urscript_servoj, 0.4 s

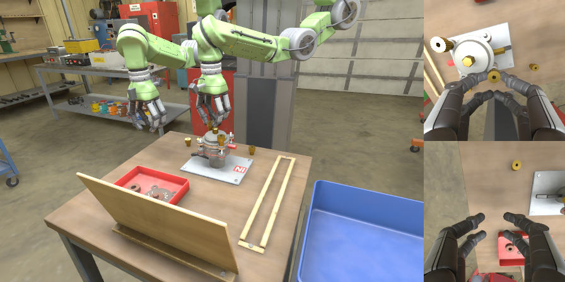R joints 3 -25 70 66 124 143 31, 450 -218 946, 0 1 -100, 0 100 1, 32, tips 18 -24 147, 18 24 147, -18 24 147, -18 -24 147. L joints -39 -35 85 57 129 135 -115, 358 -30 956, 0 0 -100, -25 -97 0, 17, tips 19 15 147, 18 -17 146, -18 -8 143, -18 6 143. Torso joints 788. Base. Camera 973 296 1251, -77 -42 -47, -45 89 -5
servoj([0.0576, -0.4428, 1.2143, 1.1520, 2.1701, 2.4903, 0.5387]) # right
rq_move(191) # right
set_thumb([0.018, -0.024, 0.147]) # right
set_index([0.018, 0.024, 0.147]) # right
set_middle([-0.018, 0.024, 0.147]) # right
set_ring([-0.018, -0.024, 0.147]) # right
servoj([-0.6881, -0.6171, 1.4831, 0.9923, 2.2595, 2.3555, -2.0140]) # left
rq_move(222) # left
set_thumb([0.019, 0.015, 0.147]) # left
set_index([0.018, -0.017, 0.146]) # left
set_middle([-0.018, -0.008, 0.143]) # left
set_ring([-0.018, 0.006, 0.143]) # left
set_torso([0.788])
set_base([0.000, 0.000, 0.0000])

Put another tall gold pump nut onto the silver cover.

servoj([0.0575, -0.4426, 1.2152, 1.1514, 2.1692, 2.4911, 0.5380]) # right
rq_move(192) # right
set_middle([-0.018, 0.023, 0.146]) # right
set_ring([-0.018, -0.023, 0.146]) # right
servoj([-0.6411, -0.6329, 1.5183, 0.9580, 2.2805, 2.3314, -2.9342]) # left
rq_move(250) # left
set_thumb([0.019, 0.009, 0.145]) # left
set_index([0.018, -0.009, 0.144]) # left
set_middle([-0.018, -0.010, 0.144]) # left
set_ring([-0.018, 0.008, 0.144]) # left
set_base([0.000, 0.000, -0.0001])
